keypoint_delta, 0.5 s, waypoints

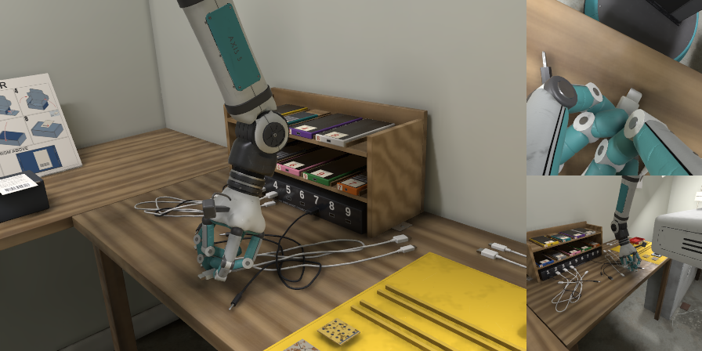R -110 443 745, -37 89 -27, -22 20 96, 13, tips 0 -11 132, -21 7 91, 11 16 131, 13 1 116, 10 -10 115. Base. Camera 459, -2 34 94, 100 7 0

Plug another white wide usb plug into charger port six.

R503492501486503526497497502t500507494i501500502m496493495r499494495l502505495 B500500500
